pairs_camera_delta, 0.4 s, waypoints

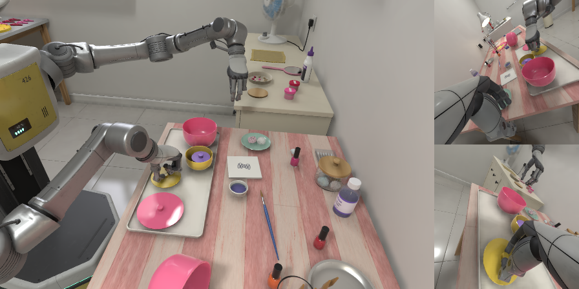R -158 99 846, -3 80 60, 68 -42 60, 2, tips 17 37 122, 19 64 123, 7 47 78, -11 44 70. L 64 -197 1061, -4 80 60, -18 -59 78, 39, tips 14 -23 134, 26 -78 135, 7 -78 135, -11 -43 72. Base. Camera 608, 3 -80 -60

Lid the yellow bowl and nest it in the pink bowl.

R: position x=+3 y=-16 z=-10 grip=-2 thumb thumb_x=+1 thumb_y=+13 thumb_z=-5 index index_x=+2 index_y=-12 index_z=-6 middle middle_x=+0 middle_y=+0 middle_z=-4 ring ring_x=+0 ring_y=+0 ring_z=-4 | L: position x=+0 y=+0 z=+0 grip=+1 thumb thumb_x=+0 thumb_y=+0 thumb_z=+0 index index_x=+0 index_y=+0 index_z=+0 middle middle_x=+0 middle_y=+0 middle_z=+0 ring ring_x=+0 ring_y=+0 ring_z=+0 | base forward=+0 left=+0 turn_left=+0.0
